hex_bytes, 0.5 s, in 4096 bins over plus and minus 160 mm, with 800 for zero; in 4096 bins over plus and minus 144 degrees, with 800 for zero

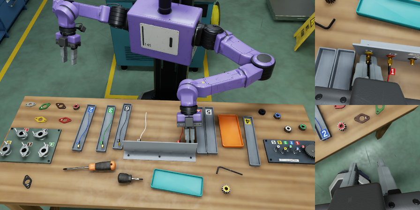R -403 797 902, -13 93 -35, -94 0 34, 38. L 128 909 538, 6 77 -64, -99 12 5, 8. Base. Camera 950, 0 78 63, 100 0 0

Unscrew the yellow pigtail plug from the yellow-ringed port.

80080080080080080098B7FC7FD8035F3803646FFF800800800
